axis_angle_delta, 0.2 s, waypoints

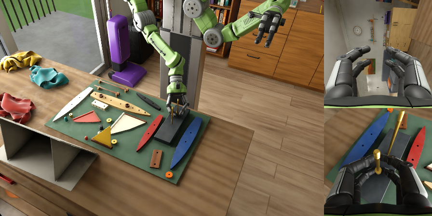R 425 210 62, 63 38 -68, 51 -86 0, 6, tips 18 -12 144, 18 10 144, -18 13 146, -18 -13 146. L 338 480 495, 100 0 -8, -8 0 -100, 35, tips 18 26 147, 18 -25 146, -18 -25 146, -18 25 146. Base. Camera 1243 534 935, -65 -32 -69, -45 89 1

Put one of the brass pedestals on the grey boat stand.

right position: 0.0 -0.1 -0.2; rotation: -0.57 0.80 -0.16 0.1; gripper: 0.0; thumb: 0.0 0.2 0.0; index: 0.0 -0.4 -0.1; middle: 0.0 -1.0 -0.4; ring: 0.0 1.0 -0.4
left position: 0.0 0.0 0.0; gripper: 3.5; thumb: 0.0 0.0 0.0; index: 0.0 0.0 0.0; middle: 0.0 0.0 0.0; ring: 0.0 0.0 0.0
base: 0.0 0.0 0.0
